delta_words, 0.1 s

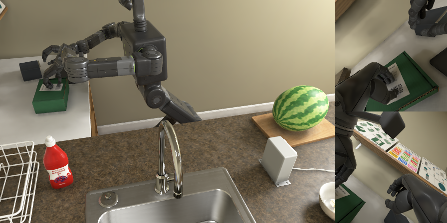R -688 739 1500, -69 64 -34, -57 -77 -29, 14, tips 15 32 124, 21 61 125, 4 61 125, -13 62 122, -28 64 109. L -614 811 1357, 1 100 1, 98 -1 20, 21, tips 15 -28 124, 21 -64 124, 4 -64 124, -12 -66 121, -27 -68 109. Base. Camera 1740, 1 59 81, 100 -2 0

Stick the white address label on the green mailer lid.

R right 0 tipaway 0 open 1t500499500m500499500r500500500l500500500 L right 4 down 10 away 1 tipnear 1 open 3t500499500i501497501m500499501r500500500 B500500500
